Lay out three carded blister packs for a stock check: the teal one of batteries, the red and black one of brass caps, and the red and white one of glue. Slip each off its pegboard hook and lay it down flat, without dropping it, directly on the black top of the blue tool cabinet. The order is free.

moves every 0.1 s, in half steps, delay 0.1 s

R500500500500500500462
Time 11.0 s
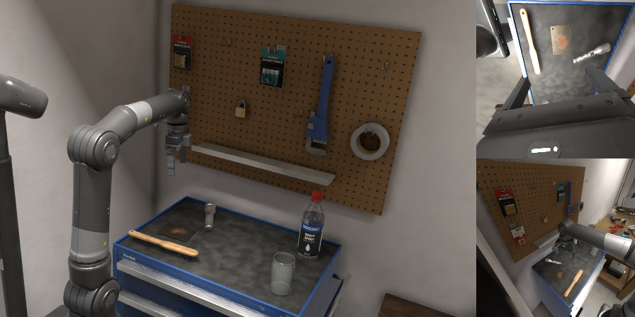C521 R459650610503600499521500598110e415600519

R499496503503502496500
R498490505505506493500
R495482509509512487500
R495478513512516483500
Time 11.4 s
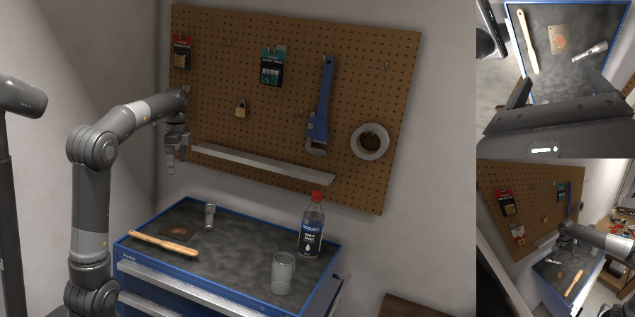C521 R459649611507600502524497597097e415600518

R495474516514520480500
R493472517516522479500
R491468518520524477500
R492468520522524476500
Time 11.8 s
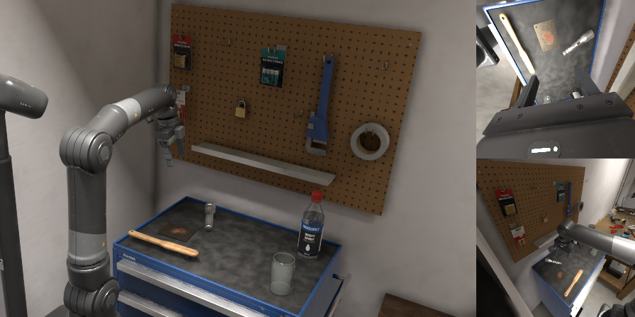C521 R457643614522597510537482591072e412600514

R494466519523524478500
R494468519523524480500
R494468519526524481500
R492466520527522482500
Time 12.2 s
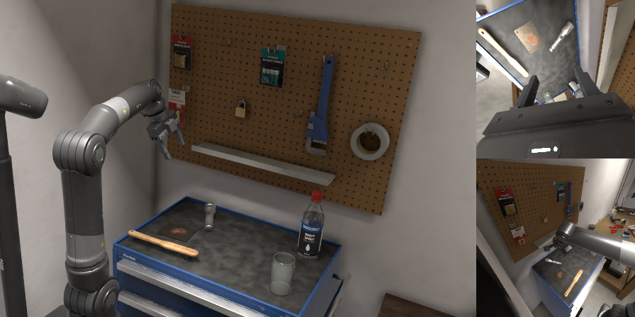C521 R456637618540589521547461579072e410600510

R492466520528522484500
R494468519528522484500
R494468519529522486500
R492466520530522488500
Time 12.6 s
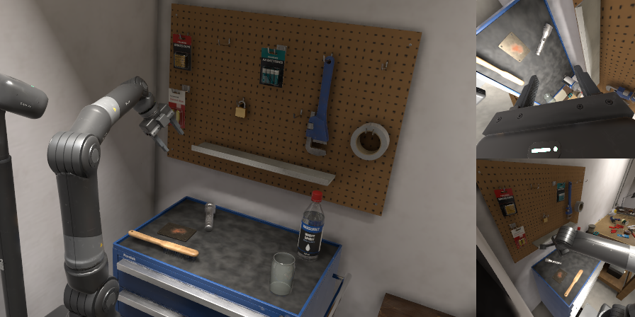C521 R454630622554579530553441560072e407600507

R492466520532520489500
R492466520532520489500
R492466520533518490500
R492466520534518492500
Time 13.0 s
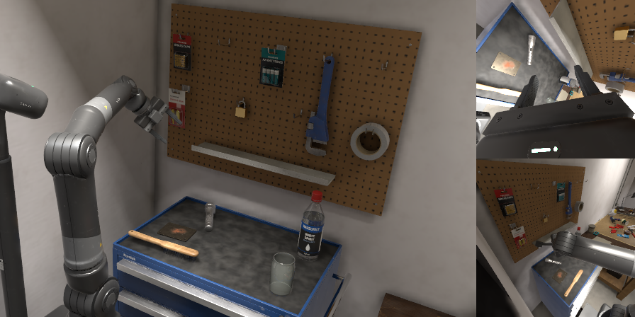C521 R452623626565566538555425536072e406601505

R491466518535516494500
R490466521536516496500
R490464521537514498500
R490466521537512498500
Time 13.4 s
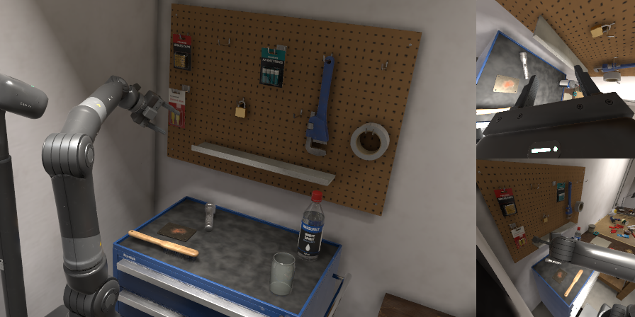C521 R450616631572553545555417509072e405601505

R490466521538510497500
R490466521539510498500
R488464521538508501500
R491464522538506501500
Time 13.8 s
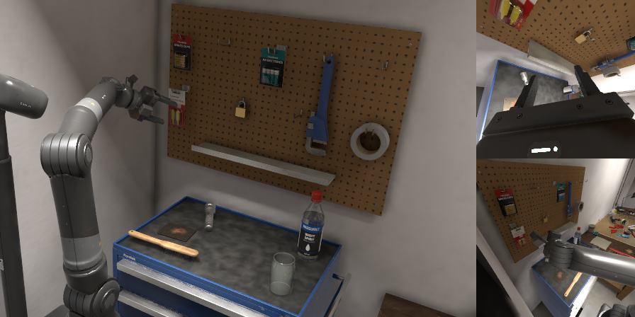C521 R448608635576539552554418481072e404601505

R489466523539504503500
R489466523539502503500
R489464523540500505500
R492464524538498506500
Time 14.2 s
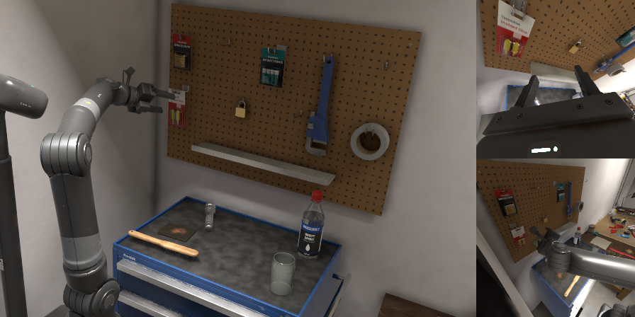C521 R446601640577525559556428458072e403601506

R492466524538496506500
R490466525538494504500
R488466526538492504500
R490466525538490506500
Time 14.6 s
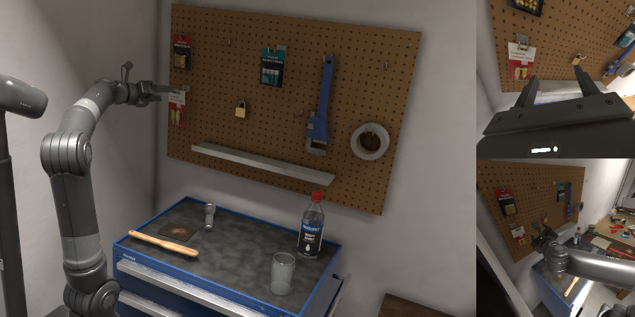C521 R444594645574511566560445442072e403601507

R490466525538488506500
R491466527536486505500
R491466527536484505500
R491468527536484505500
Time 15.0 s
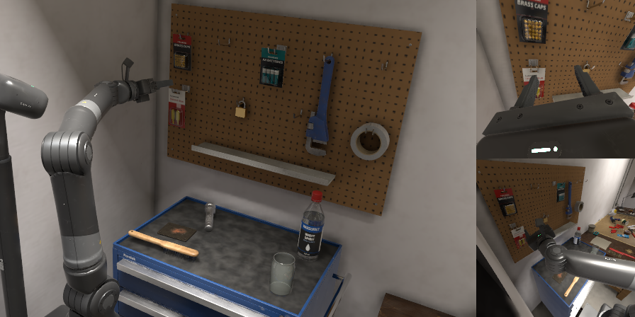C521 R442587651568495573567465435072e403601508

R492468529536482505500
R494468529535480503500
R494468528534478501500
R494472529534478501500
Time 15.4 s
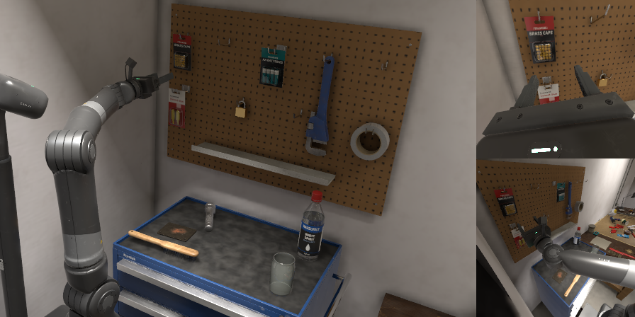C521 R440580657558478578577483438072e404601510

R496474529532478502500
R498474528531478500500
R500480522524482499500
R500488518517486498500
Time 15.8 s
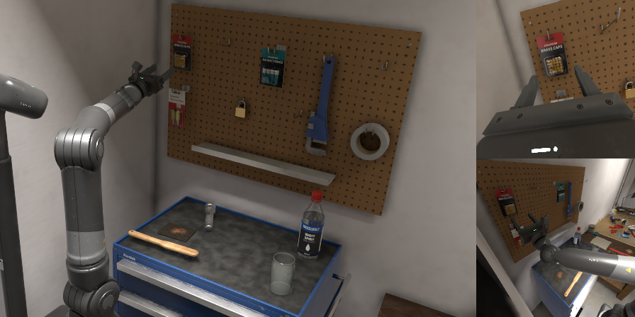C521 R440575663547461579586497448072e408600515

R500492509511492499500
hold
hold
R501498502
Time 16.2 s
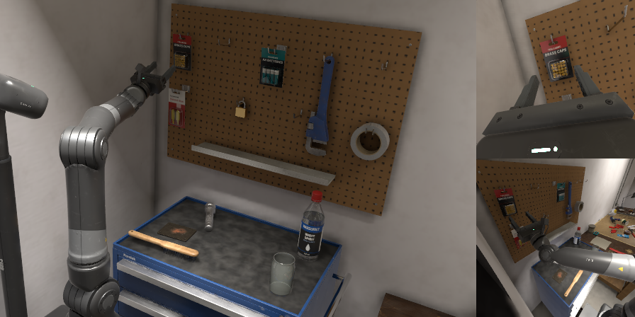C521 R439574665543456579588500453072e410600518

R507496510
R515494522
R526492539498500501500
R533488553
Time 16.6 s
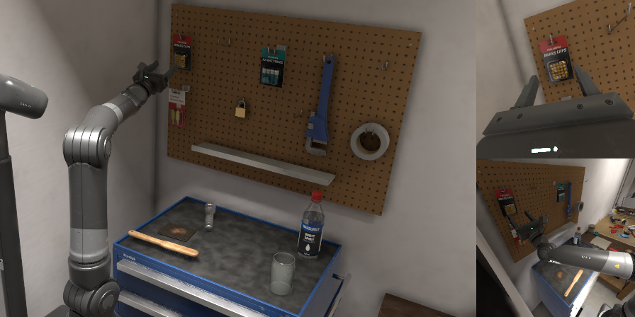C521 R442573668543456579588500452072e411600520

R539488561
R538488559497498499500
R530490548
R522492536500500500496
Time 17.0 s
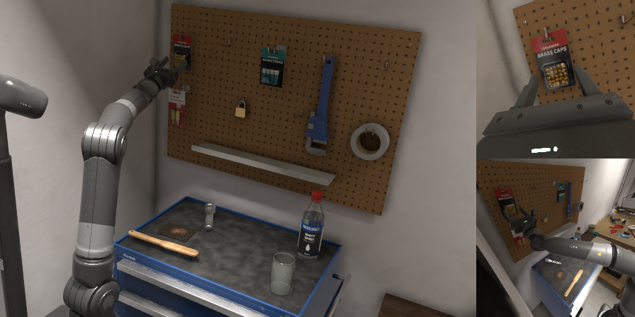C521 R449570680542458580588499453072e419602532

R516496528
R512498521
R505498511500500500496
hold
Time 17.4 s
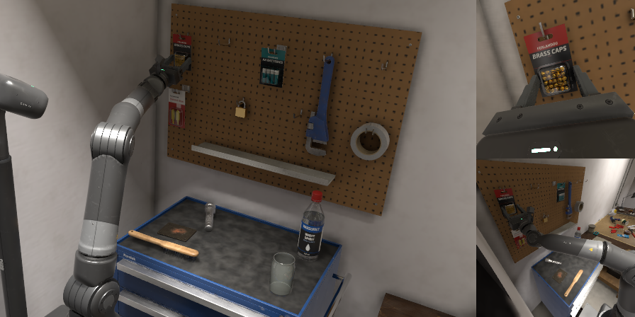C521 R452570686542458580588500453065e423604538

R500498500500500500496
hold
R501498497500500500496
hold
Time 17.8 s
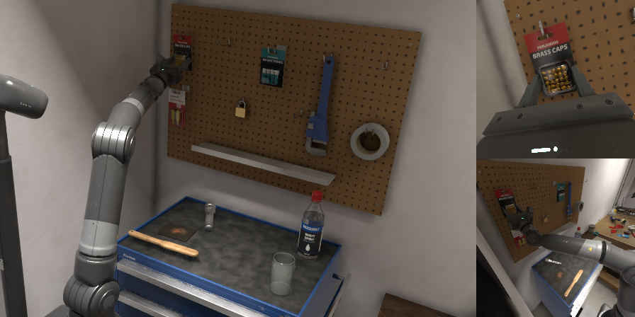C521 R452570686542458580588499453058e423604539

R500500500500500500496
hold
R500500500500500500496
hold
R500500500500500500506
hold
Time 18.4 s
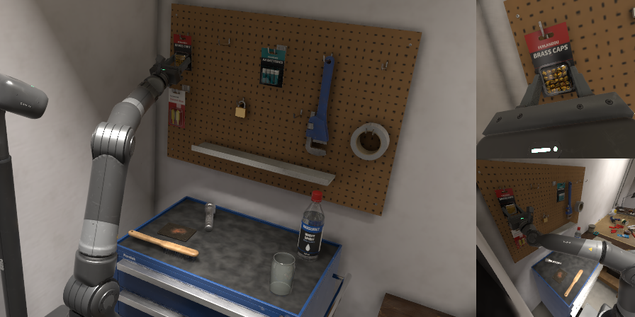C521 R452570686542458580588499453056e423604539

hold
R494498487487500509500
R488496475472500516500
R483492470467500519500
R486492476469500518500
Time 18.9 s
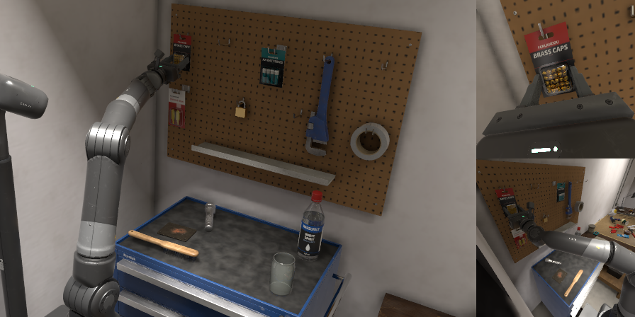C521 R451569683545471584588500453056e420603535

R487492478470500517500
R489494478469500518500
R489492478467500519500
R489490481465500519500
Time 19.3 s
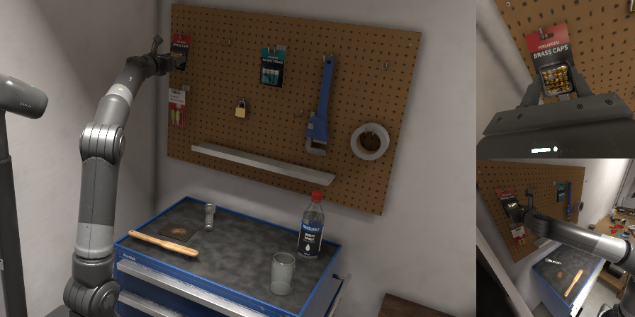C521 R448567678547496588588500453056e418602531

R488492486469498515500
hold
R499500498496500502500
hold
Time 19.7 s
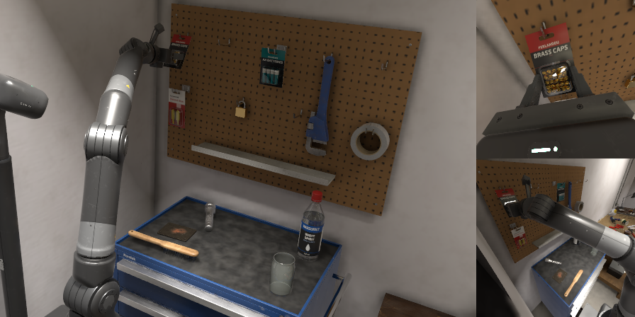C521 R446566676546515587588500453056e419603534

hold
R496490493487500506500
R491480487477500511500
R488474484474500515500e526522572
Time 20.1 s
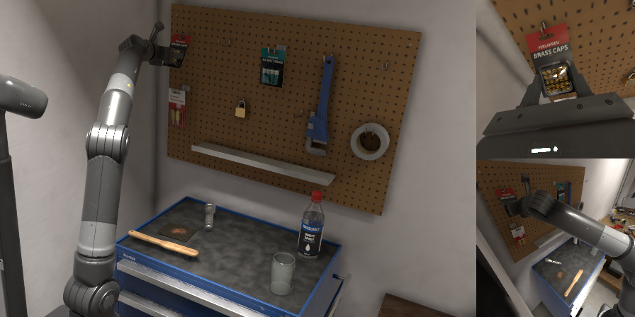C521 R446564675546521586588499453056e420603536

R490474485476500514500
R497478486485500510500
R495478489
R497476488500500500500
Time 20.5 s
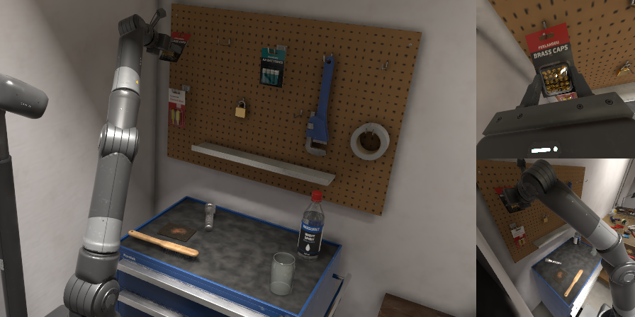C521 R444559672543537582589500454056e423608551

R496478491
R496486493
hold
hold
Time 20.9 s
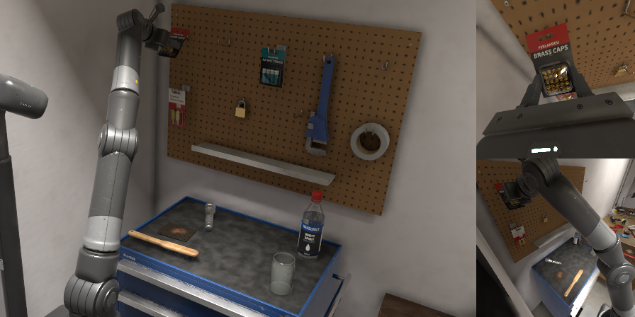C521 R443556670543537582589500454056e422609555

hold
R493498486
R485500469
R480516445498500501500
R483542435493500504500
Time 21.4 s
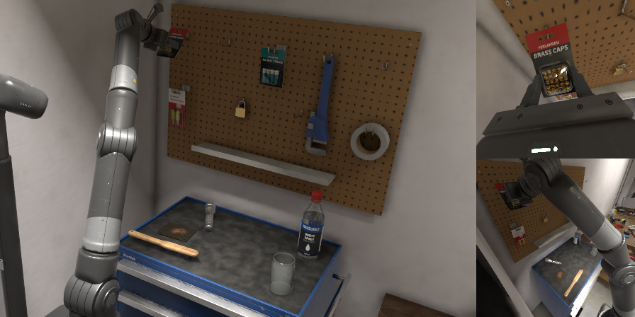C521 R442556667544536582588500453056e422607549

R496564424487500506500
R511582428480500510500
R524588430478500513500
R530590434478500513500
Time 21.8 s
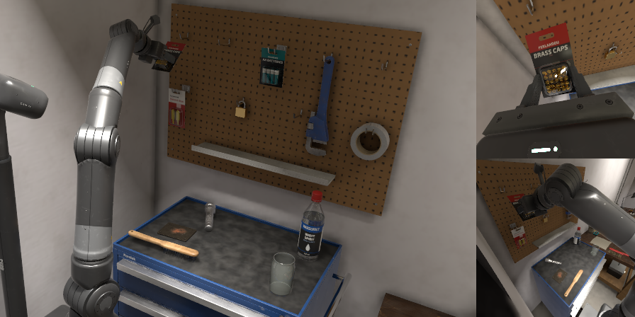C521 R441568652542544579588499453056e414601524

R535590436477500511500
R538588437477500511500
R542590439478502513500
R540588440478502513500
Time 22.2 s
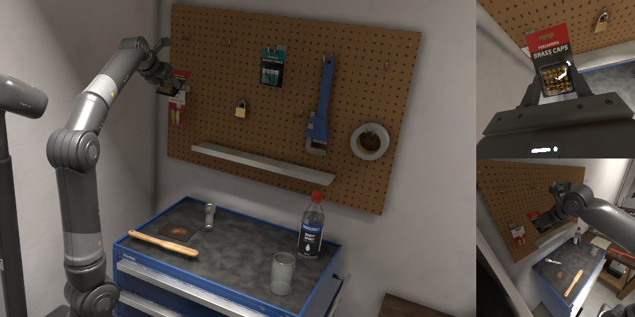C521 R449588639538560571588500453056e404600512

R541588442477500511500
R542590441477500511500
R543590443477502511500
R542590446478502511500
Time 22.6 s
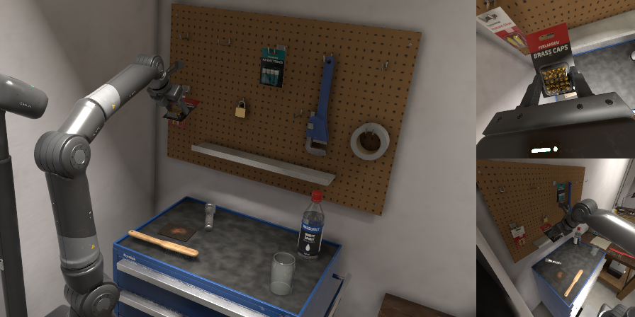C521 R458607626532574560588500453056e400601506

R542590446478500511500
R541592447478500513500
R542594448478502513500
R541594451478502511500
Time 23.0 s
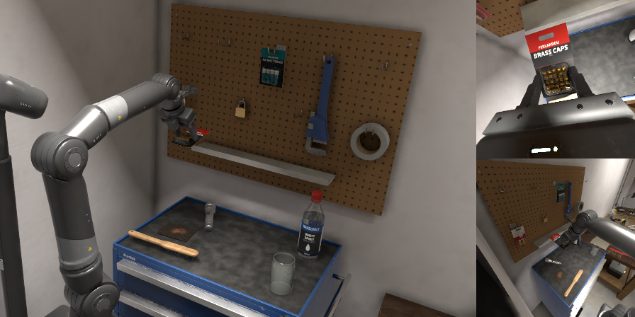C521 R467626615526584547588500453056e400601504

R540594454480500510500
R536596456482500509500
R535596458489500505500
R535596463
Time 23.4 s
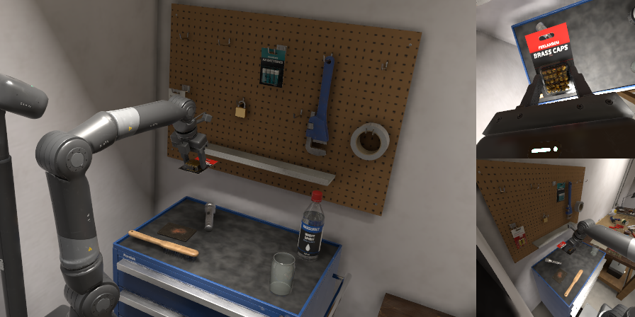C521 R475646605519592534588500452056e402601506

R532598469
R528602471
R525604474
R523604478
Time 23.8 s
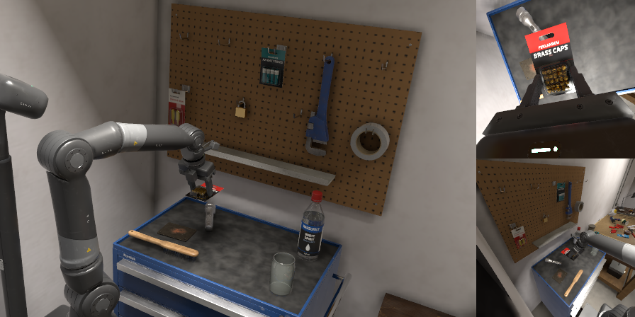C521 R482668598519593533588499452056e403601505

R518606482
R514606487
R508600494
R505592496
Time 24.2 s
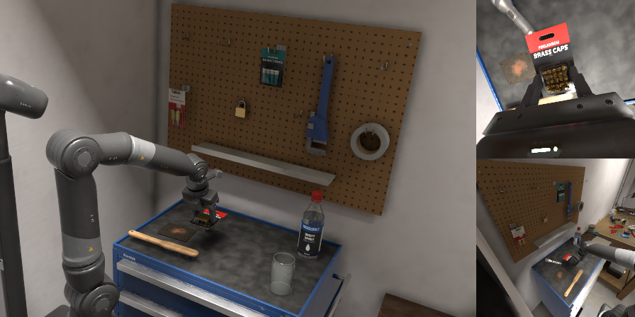C521 R486690594519593533588499452056e407600509

R501570497
R500546500
R500522500
hold
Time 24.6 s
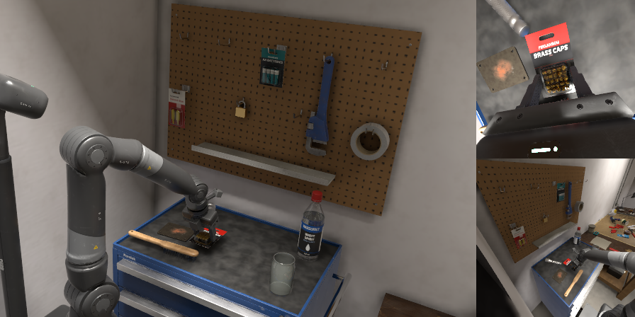C521 R486706593519593533588499452056e413600514

hold
hold
hold
R500510500
R500522500
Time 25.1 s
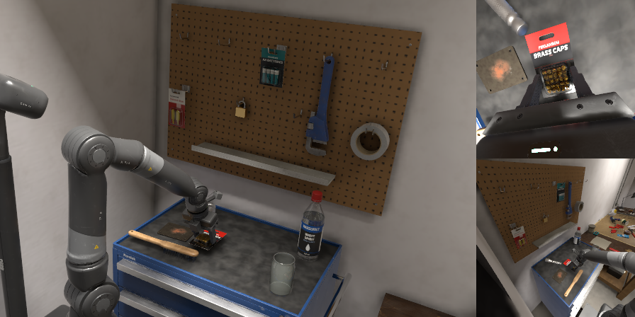C521 R486707593519593533588499452056e413600514

R500530500
R500530500
R500524500
R500516500
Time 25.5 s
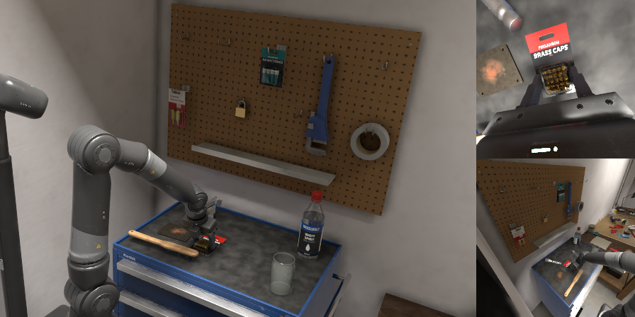C521 R486713593519593533588499452056e416600516

R500508500
hold
hold
R500500500498500501514
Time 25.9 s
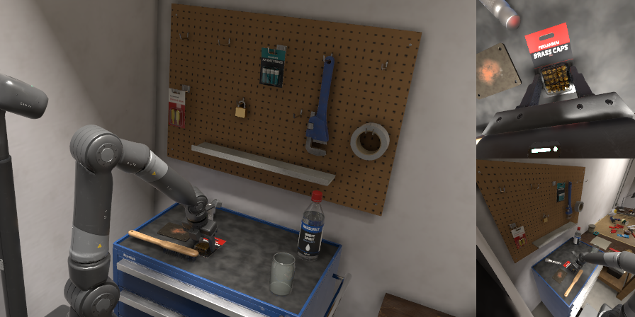C521 R486715593519593533588499452056e417600518

hold
R500500500500500500500
hold
hold
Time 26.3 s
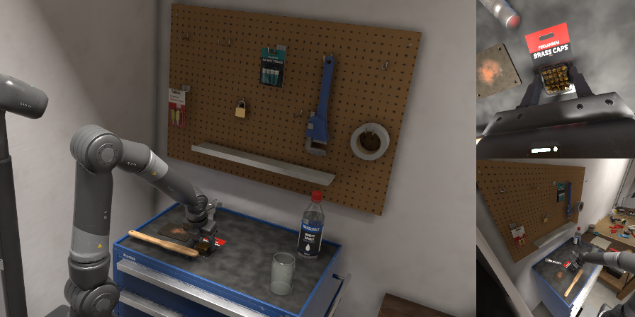C521 R486715593518593533588500452056e418600518

hold
hold
hold
hold
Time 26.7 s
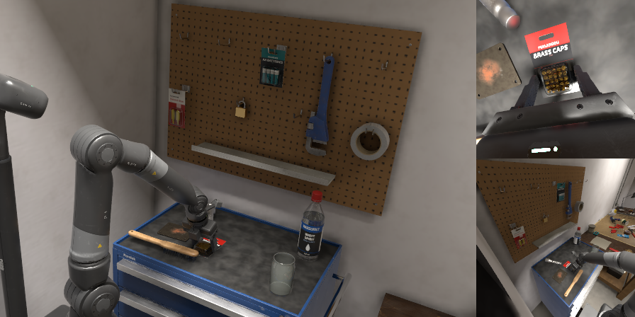C521 R486715593518593533588499452070e418600518

hold
R500490500
R501474502
R501450511
R499426525
R491412540500500500497
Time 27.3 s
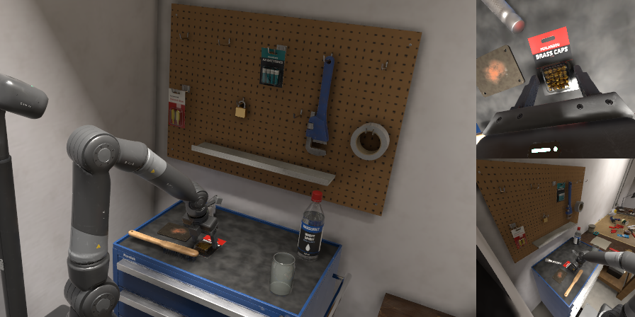C521 R487709594519593533588499452070e415600516

R481406552
R470410562499500498500
R461414566497502495500
R458420565497504484500
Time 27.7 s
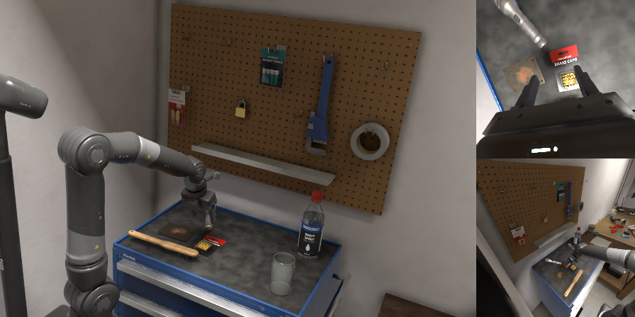C521 R483691604519593532588499452070e412600513

R458424563498506472500
R456426564501506466500
R454426565508504462500
R452428566515502463500
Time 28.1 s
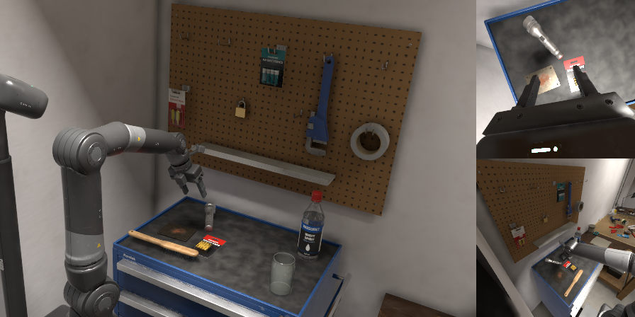C521 R474674618536589530584483449067e409600513

R450430567519502466500e478502500
R453432563522500467500e481502503
R457436557524500468500
R459442553528500471500
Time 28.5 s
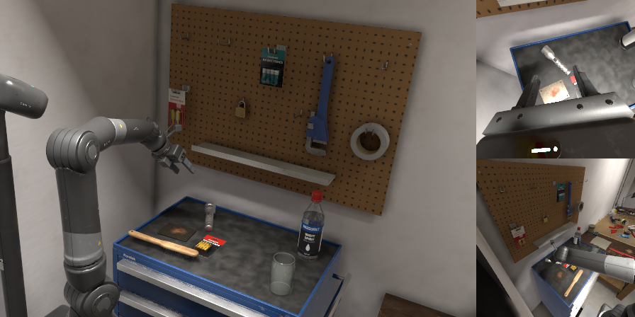C521 R464659631557572539577469445067e405600512

R464448549529500472500
R468452544530498474500
R471456541533498477500
R472460538534496479500
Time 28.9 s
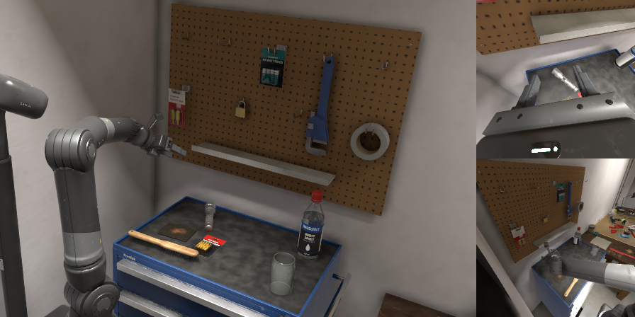C521 R456648642569550552571466438067e403601513

R475462535535494481500
R476462532536492482500
R477464531536490482500
R477466531535486485500
